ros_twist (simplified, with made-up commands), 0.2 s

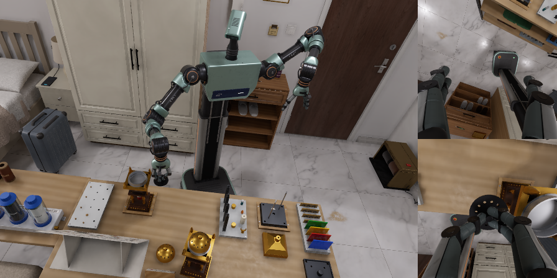R 478 -471 247, 0 0 -100, -21 -98 0, 1, tips 0 -10 146, 12 8 147, -12 8 147. L 315 326 481, 0 0 -100, 0 -100 0, 126, tips 0 75 145, 12 -74 147, -12 -74 147. Base. Camera 1401 -598 1377, -69 27 -67, 28 95 9

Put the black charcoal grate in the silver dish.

right_twist: {linear: {x: -0.063, y: -0.186, z: 0.123}, angular: {x: 0.00, y: 0.00, z: 0.20}}
right_gripper: {position: 0.000}
right_thumb: {thumb_x: 0.000, thumb_y: 0.000, thumb_z: 0.000}
right_index: {index_x: 0.000, index_y: 0.000, index_z: 0.000}
right_middle: {middle_x: 0.000, middle_y: 0.000, middle_z: 0.000}
left_twist: {linear: {x: 0.000, y: -0.002, z: 0.000}, angular: {x: 0.00, y: 0.00, z: 0.00}}
left_gripper: {position: 0.126}
left_thumb: {thumb_x: 0.000, thumb_y: 0.000, thumb_z: 0.000}
left_index: {index_x: 0.000, index_y: 0.000, index_z: 0.000}
left_middle: {middle_x: 0.000, middle_y: 0.000, middle_z: 0.000}
cmd_vel: {linear: {x: 0.000, y: 0.000}, angular: {z: 0.00}}
